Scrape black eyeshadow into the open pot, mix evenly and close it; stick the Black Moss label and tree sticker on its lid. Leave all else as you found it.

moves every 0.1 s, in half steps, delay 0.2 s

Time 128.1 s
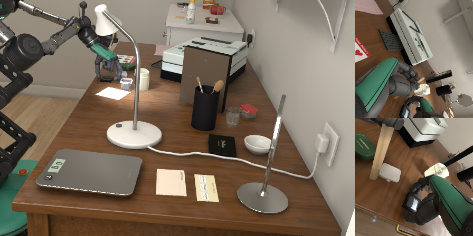C524 R439626632500600495600500492055t515512624i524582626m507581625r490542559l478541554e385586556 L439592661549502413415479451000t515459624i524446625m506447625r489457556l478458551e316571718

Rr500500502
Rr500500502l501499503
hold
Rr500499501
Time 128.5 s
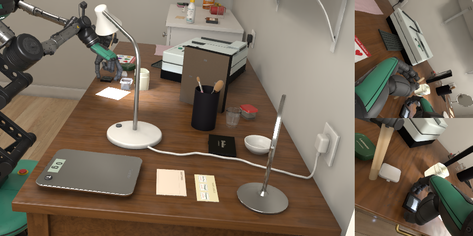C524 R439626632500600495600500492055t515512624i524582626m506582625r490541564l479539558e385586556 L439592661549502413415479451000t515459624i524446625m505447625r489457556l478458551e316571718

Rr500499501l500500501
R500496500
R500484500
R501468498
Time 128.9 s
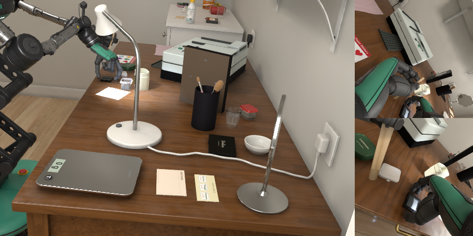C524 R439626632500600495600500492055t515512624i524582626m506582625r490540566l479539560e385586556 L439592661549502413415479451000t515459624i524446625m505447625r489457556l478458551e316571718

R502450497
R505444491503500499500
R508456482513502494500
R515476470524504491500
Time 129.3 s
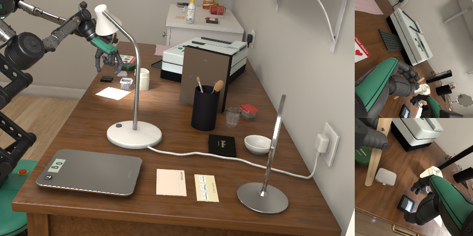C524 R440619631500600495600500492055t515512624i524582626m506582625r490540566l479539560e386584556 L439592661549502413415479451000t515459624i524446625m505447625r489457556l478458551e316571718

R521490459531504490500
R521498455533506487500e475518423
R521500455533506487500
R524500454533506487500
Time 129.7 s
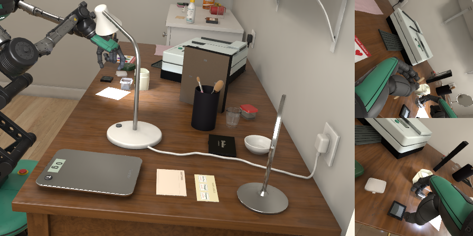C524 R443613626506599510599495490055t515512624i524582626m506582625r490540566l479539560e384586546 L439592661549502413415479451000t515459624i524446625m505447625r489457556l478458551e316571718

R524502454536504486500
R524502454536504486500
R523502456533506487500
R523502456533506487500
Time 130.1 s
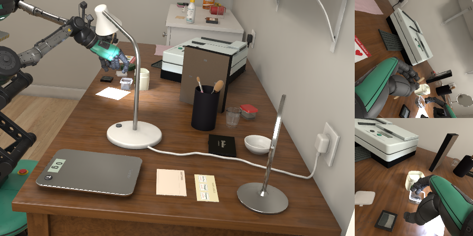C524 R449613616518591538598488483055t515512624i524582626m506582625r490540566l479539560e376590531 L439592661549502413415479451000t515459624i524446625m505447625r489457556l478458551e316571718

R522504457533506487500
R523506460533506487500e459502463
R521508468528504488500
R517512478520502493500
